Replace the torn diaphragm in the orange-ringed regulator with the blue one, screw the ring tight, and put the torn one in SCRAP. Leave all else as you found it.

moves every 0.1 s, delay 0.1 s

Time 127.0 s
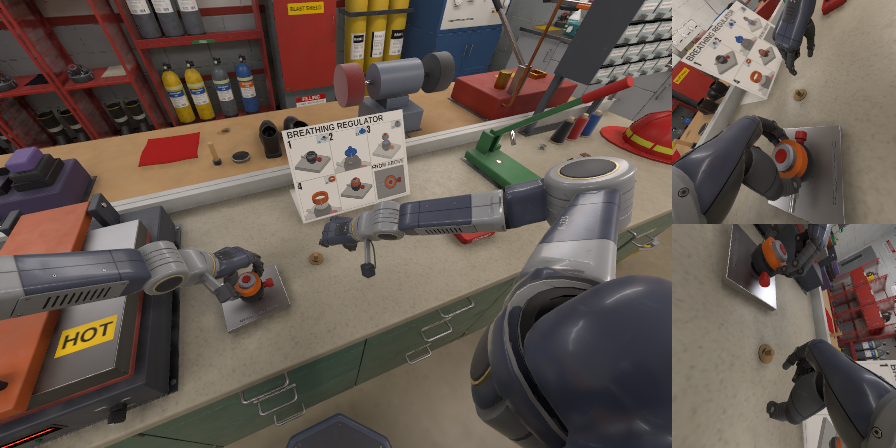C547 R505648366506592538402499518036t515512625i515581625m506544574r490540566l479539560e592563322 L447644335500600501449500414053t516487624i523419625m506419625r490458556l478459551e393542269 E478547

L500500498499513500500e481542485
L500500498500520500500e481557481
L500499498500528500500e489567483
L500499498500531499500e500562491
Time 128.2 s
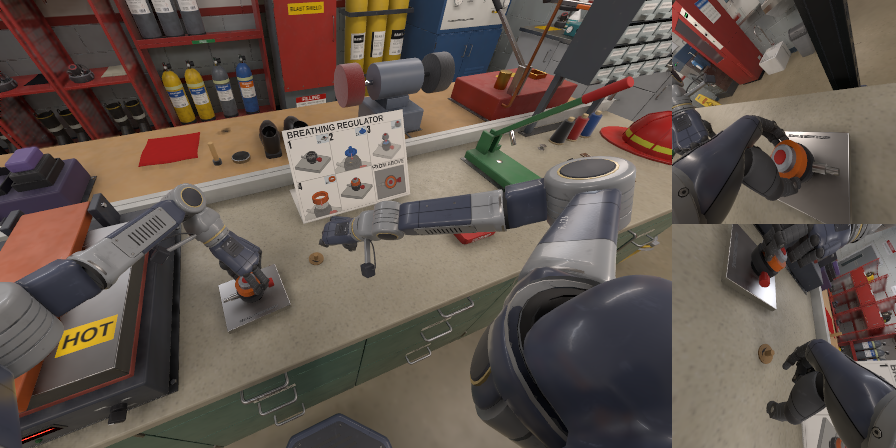C547 R505648366507592538402500518036t515512625i515581625m506544574r490540566l479539560e593563322 L448644335500600500416500554053t515487625i523420625m506420625r490458556l478459551e405578282 E478547

L499499498500532500500
L499499498500514501500
hold
Lt500480497r500499500
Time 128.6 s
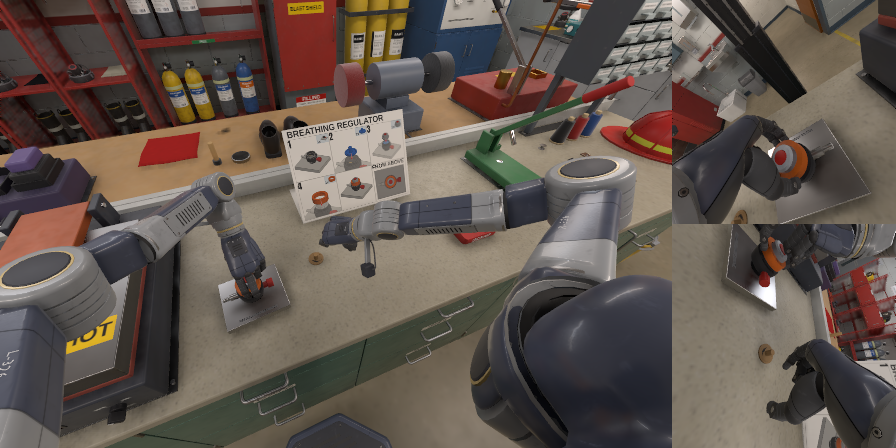C547 R505648366506592538402499518036t515512625i515581625m506544574r490540566l479539560e592563322 L448644335500600500449500586053t515488625i523420625m506420625r490458556l478459551e418575290 E478547

L499499498500500500500
hold
hold
Lt500490499i500505499m500505499
L499499498500498500500t499500500i500501500m500501500
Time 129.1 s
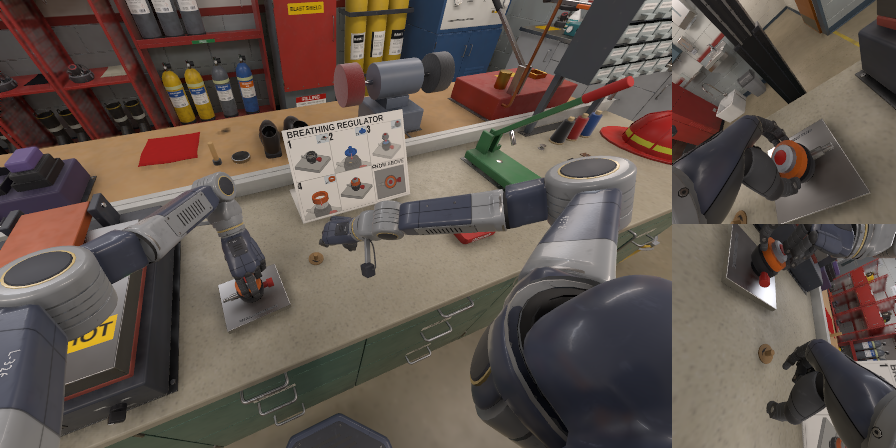C547 R505648366506592538402500518036t515512625i515581625m506544574r490540566l479539560e593563322 L448644335500600500449500586053t515488625i523420625m506420625r490457556l478459551e418575290 E478547

L499499498500496500500t500501500i500498500m500499500
L499499498501492500500t500502500i500497500m500497500
L500500498501480500500t501503500i500496500m500496500
L500500498500467500500t501505500i500495500m500495500r500501502l500501501e472505482
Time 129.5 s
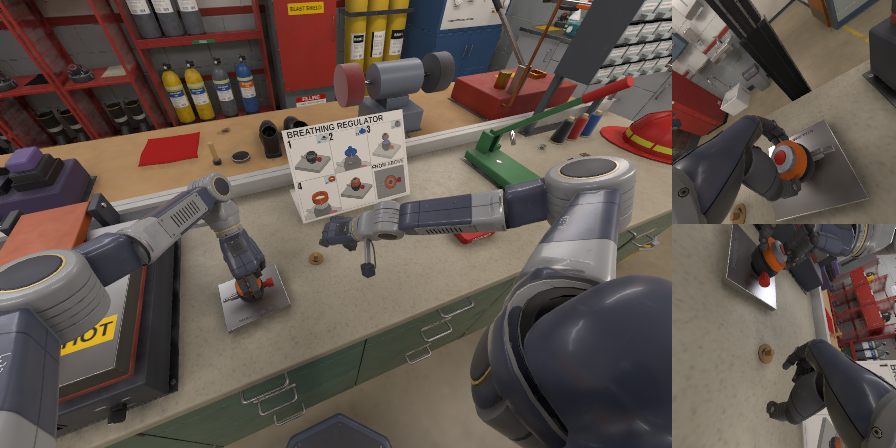C547 R505648366506592538402500518036t515512625i515581625m506544574r490540566l479539560e592563322 L448644335500600500440500580058t514490625i524417625m506417626r490457556l478459551e416575289 E478547

L499499498500457500500r500500504l501503503
L499499498500451499500t500502500r500501504l501502505e458506466
L499499498501449499500
L500499498501449500500r500503504e464501460
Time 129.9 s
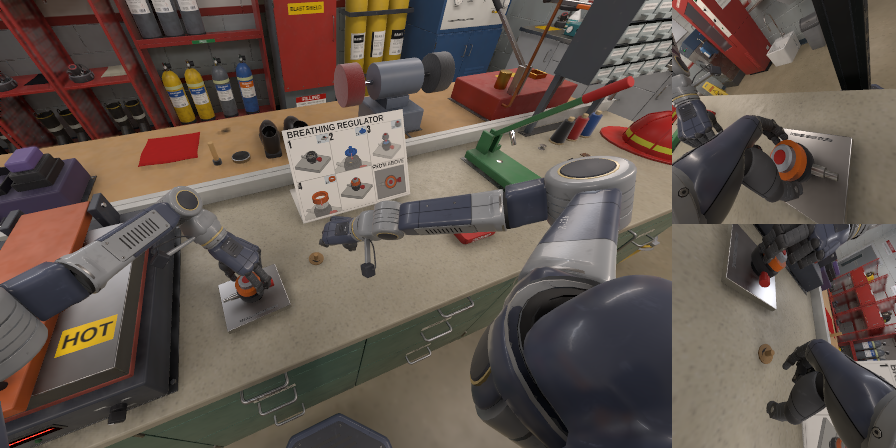C547 R505648366506592538402500518036t515512625i515581625m506544574r490540566l479539560e593563322 L448644335499600500403499525066t515494625i524413625m506412626r490458560l479461555e400577277 E478547

L500499499500448499500r500502504l500499503
L500499499501450499500r500501504l500500504e476486470
L501499499501459499500l500500502e484474483
L501499499501468500500l501500501
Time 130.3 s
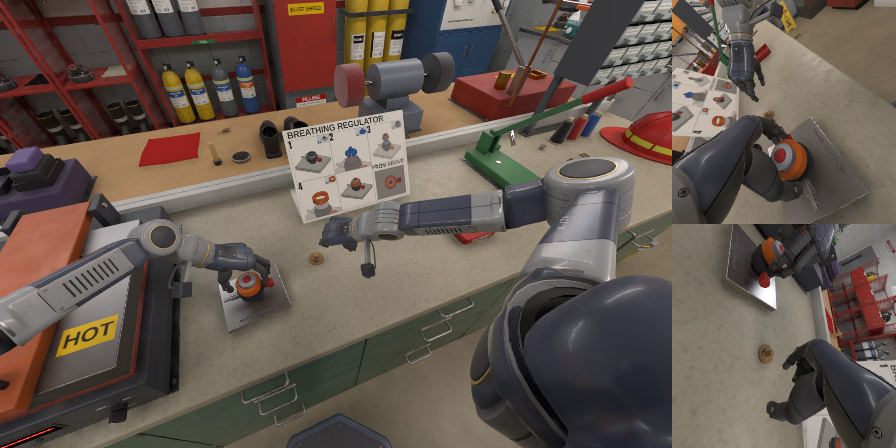C547 R505648366507592538402500518036t515512625i515581625m506544574r490540566l479539560e593563323 L448644335500600500412500452066t515494625i524413625m506412626r490460565l478461559e387575262 E478547

L500500499500471500500
L500500498500474500500e505460510
L501500498500478500500
L501499499500481500500e516460517
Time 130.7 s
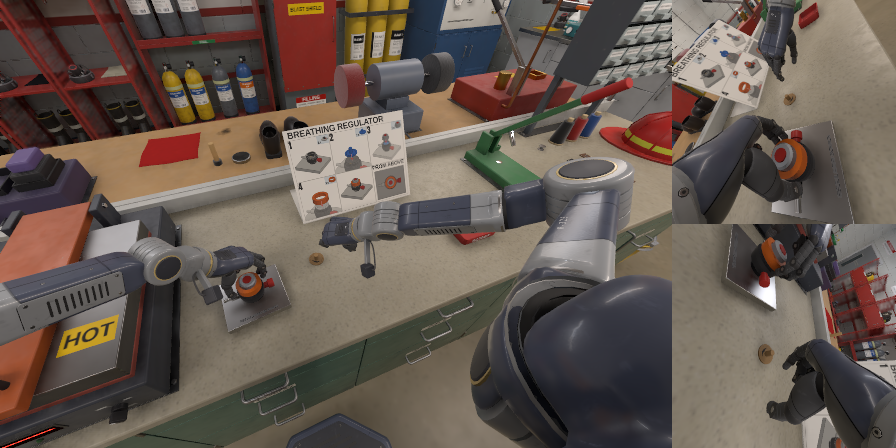C547 R505649366507592538402500518036t515512625i515581625m506544574r490540566l479539560e593564322 L448645335499600500439500421066t515494625i524413625m506412626r490460566l479461559e385560262 E478547

L501499498500483500500
L501499498500483500500
L500500498500482499500
L499500499500476500500e493525497
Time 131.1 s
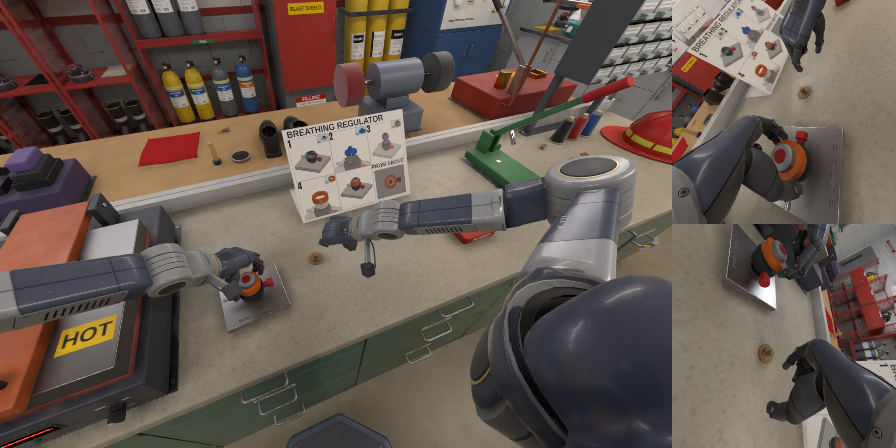C547 R505648366506592538402499518036t515512625i515581625m506544574r490540566l479539560e592563322 L448644335500600500462500408066t515494625i524413625m506412626r490460566l479461559e389549266 E478547

L499500499500465500500
L500499500501456500500e509535513
L501499500501451500500
L501499500500449501500e527523531
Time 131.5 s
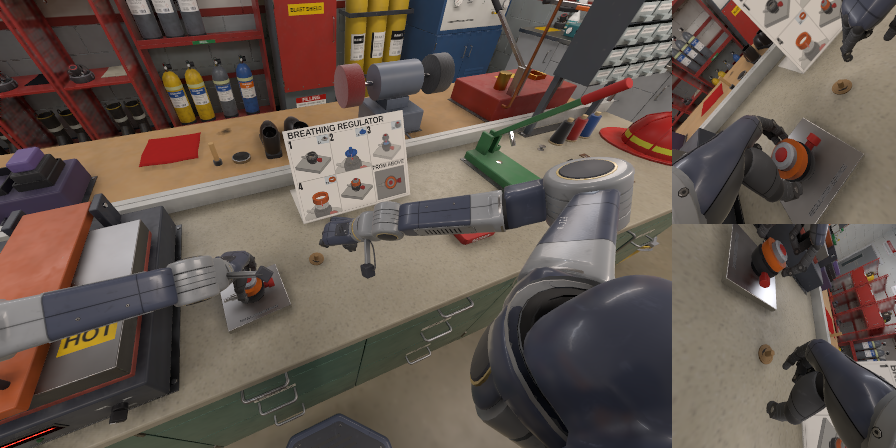C547 R505648366507592538402500518036t515512625i515581625m506544574r490540566l479539560e593563323 L448644335501600500517500401066t515494625i524413625m506412626r490460566l479461559e389563267 E478547

L500500499499448501500
L500500499499448501500e538520532
L500500498499448500500
L501500497499450500500e536518522
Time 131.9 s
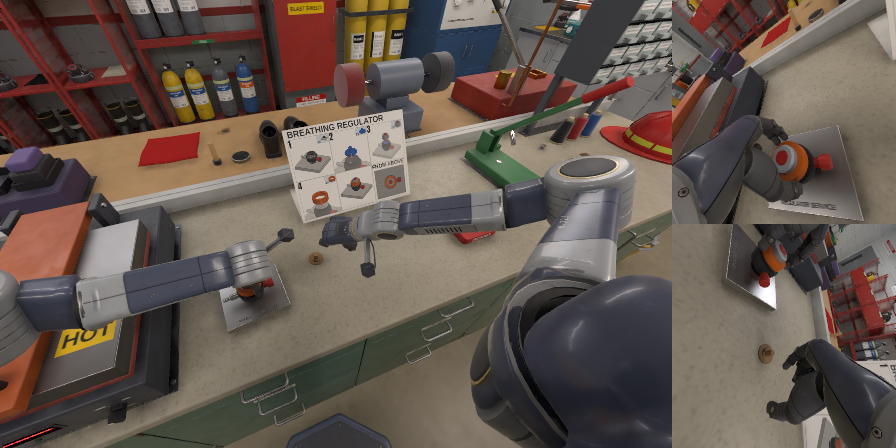C547 R505648366506592538402500518036t515512625i515581625m506544574r490540566l479539560e592563322 L448644335501600501582500442066t515494625i524413625m506412626r490460566l479461559e402573280 E478547

L501501497499455501500
L500500498499465501500
L500500498500481500500
hold
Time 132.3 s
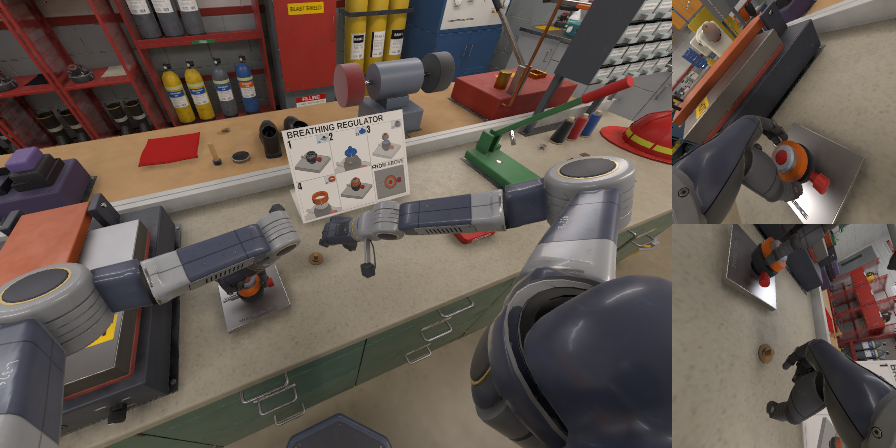C547 R505648366506592538402500518036t515512625i515581625m506544574r490540566l479539560e592563322 L448644335500600500600500499066t515494625i524413625m506412626r490460566l479461559e415580287 E478547

hold
L499499498500501500500t500499500i500502500m500502500
L499499499500502500500t500496500i500505500m500505500
L499499499500502500500
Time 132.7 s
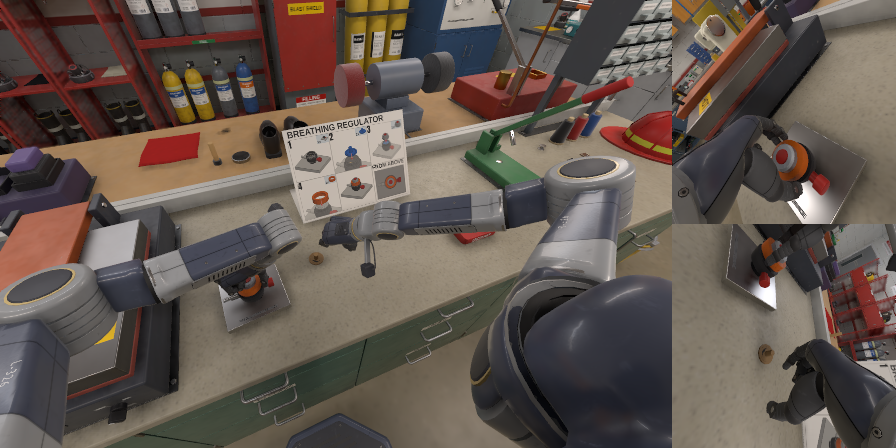C547 R505648366506592538402500518036t515512625i515581625m506544574r490540566l479539560e593563322 L448644335500600500600500500065t515494625i524414625m506414626r490460566l479461559e416581287 E478547

L499499499500502500500t500496500i500505500m500505500
L500500499500503500500t500496500i500505500m500505500
L500500498500506500500t500496500i500505500m500505500e497494500
L500499498500513500500t500501500i500501500m501501500
